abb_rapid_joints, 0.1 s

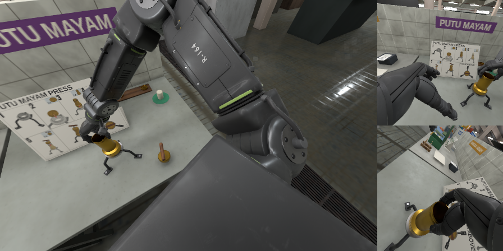R joints 122 11 -144 102 88 -8 40, 517 8 192, 0 0 -100, 60 80 0, 43, tips 10 10 104, 19 67 105, 5 66 105, -8 34 49, -18 34 44. L joints 21 101 -34 126 109 -19 38, 442 273 280, 6 -71 -71, -100 -9 1, 81, tips 13 10 103, 18 -89 104, 3 -90 105, -11 -90 102, -24 -88 86. Torso joints 791. Base. Camera 102 -50 630, 38 -42 -82, -74 -68 0
T_ROB_R: MoveAbsJ [121.5,11.1,-144.1,101.9,88.1,-8.3,40.4], vmax, fine, tool0;
T_ROB_R: g_MoveTo 43.3;
T_ROB_R: Set_thumb [9.5,10.5,104.2];
T_ROB_R: Set_index [19.3,66.6,105.2];
T_ROB_R: Set_middle [4.7,66.1,104.9];
T_ROB_R: Set_ring [-8.0,33.8,48.9];
T_ROB_R: Set_little [-18.1,34.1,44.0];
T_ROB_L: MoveAbsJ [21.2,101.1,-34.2,126.4,109.0,-19.4,38.0], vmax, fine, tool0;
T_ROB_L: g_MoveTo 80.6;
T_ROB_L: Set_thumb [12.6,10.3,103.3];
T_ROB_L: Set_index [17.7,-89.0,104.3];
T_ROB_L: Set_middle [3.3,-89.5,105.3];
T_ROB_L: Set_ring [-10.6,-90.1,102.1];
T_ROB_L: Set_little [-23.6,-87.9,85.7];
Set_torso [790.7];
Set_base [0.0,0.0,0.0];

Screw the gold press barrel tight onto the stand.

T_ROB_R: MoveAbsJ [117.8,15.5,-136.7,104.7,66.4,-20.9,64.9], vmax, fine, tool0;
T_ROB_R: g_MoveTo 27.9;
T_ROB_R: Set_thumb [17.4,40.8,97.1];
T_ROB_R: Set_index [18.2,52.9,103.1];
T_ROB_R: Set_middle [4.7,53.0,101.6];
T_ROB_R: Set_ring [-8.0,34.8,47.2];
T_ROB_R: Set_little [-17.9,34.2,43.7];
T_ROB_L: MoveAbsJ [21.2,101.4,-34.4,126.6,109.1,-19.0,38.0], vmax, fine, tool0;
Set_base [0.1,0.1,0.0];
